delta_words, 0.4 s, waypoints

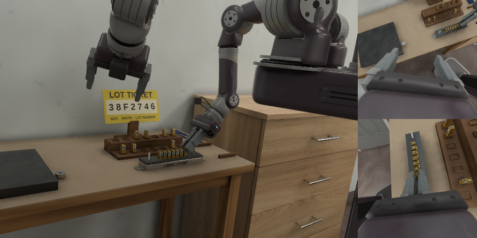R 59 311 1038, -58 71 -40, -57 0 82, 12. L -131 91 697, -23 73 64, 97 19 14, 94. Base. Camera 1147, 2 21 98, 100 -10 0

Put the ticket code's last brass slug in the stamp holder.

R down 6 tipaway 0 close 12 L right 0 B500500500
